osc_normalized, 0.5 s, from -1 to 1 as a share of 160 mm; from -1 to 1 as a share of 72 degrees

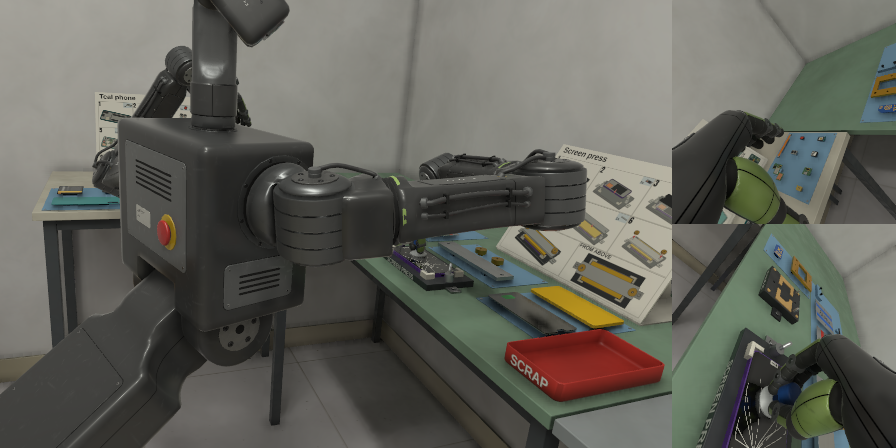R 522 10 45, 22 -1 -97, 49 87 10, 4, tips 15 36 124, 24 55 125, 5 56 125, -10 43 56, -22 42 51. L 328 469 230, 30 15 -94, -85 -39 -34, 96, tips 15 12 123, 21 -106 124, 4 -106 125, -13 -107 122, -28 -104 102. Base. Camera -354 -692 403, 64 71 -28, 76 -65 8

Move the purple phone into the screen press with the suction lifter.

[-0.032, -0.064, 0.028, 0.009, 0.000, 0.007, 1.00, 0.009, 0.001, -0.002, 0.000, 0.000, 0.000, 0.001, -0.006, -0.006, 0.000, 0.000, 0.000, 0.000, 0.000, 0.000, 0.000, 0.000, 0.000, 0.000, 0.000, 0.000, -1.00, 0.000, 0.000, 0.000, 0.000, 0.000, 0.000, 0.000, 0.000, 0.000, 0.000, 0.000, 0.000, 0.000, 0.000, 0.000, 0.000, 0.000, 0.000]
